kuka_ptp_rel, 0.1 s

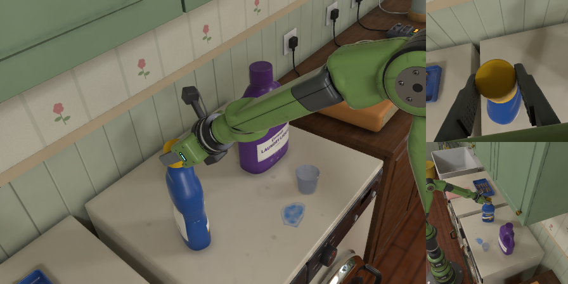R joints -46 18 110 -91 -3 -90, 371 396 248, 52 60 -61, 76 -66 0, 48. Camera -235 292 735, 79 3 -61, -5 -99 -11

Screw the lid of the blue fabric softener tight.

PTP_REL {A1 -1.88, A2 0.26, A3 -0.40, A4 3.22, A5 5.29, A6 -2.23}
GRIP(33.6)
